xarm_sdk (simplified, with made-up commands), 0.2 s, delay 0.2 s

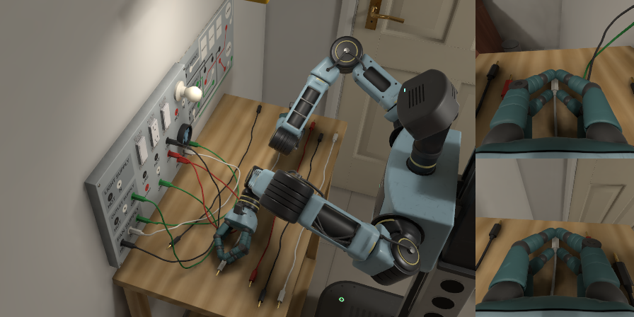R 432 -321 27, 8 -91 -41, -100 -8 0, 0, tips 19 -5 131, 19 7 131, -19 10 132, -19 -8 131. L 457 247 27, 11 91 -40, 99 -12 0, 0, tips 19 8 130, 19 -5 130, -19 -10 131, -19 10 131. Base. Camera 174 963 1169, 23 -66 -71, -94 -33 0
right.set_servo_cartesian([431.8, -321.0, 27.5, -179.8, -65.9, -85.4])
right.set_gripper_position(0)
right.move_thumb(18.6, -5.0, 131.0)
right.move_index(18.6, 7.2, 131.3)
right.move_middle(-18.6, 10.1, 131.8)
right.move_ring(-18.6, -8.5, 131.3)
left.set_servo_cartesian([456.9, 246.8, 27.3, 179.6, -66.3, 83.3])
left.set_gripper_position(0)
left.move_thumb(18.6, 7.6, 130.5)
left.move_index(18.6, -5.3, 130.5)
left.move_middle(-18.6, -9.6, 131.1)
left.move_ring(-18.6, 10.2, 131.0)
base.move(0.0, 0.0, 0.0)

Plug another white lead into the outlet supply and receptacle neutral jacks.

right.set_servo_cartesian([433.8, -321.2, 34.5, -179.6, -65.5, -85.4])
right.move_thumb(18.6, -0.8, 129.4)
right.move_index(18.6, 1.1, 128.6)
right.move_middle(-18.6, 0.3, 128.3)
right.move_ring(-18.6, -0.7, 128.2)
left.set_servo_cartesian([458.4, 245.3, 36.4, 180.0, -66.2, 82.9])
left.move_thumb(18.6, 4.6, 129.5)
left.move_index(18.6, 0.7, 127.6)
left.move_middle(-18.6, -1.7, 128.1)
left.move_ring(-18.6, 3.2, 128.0)
base.move(0.3, 0.0, 0.0)
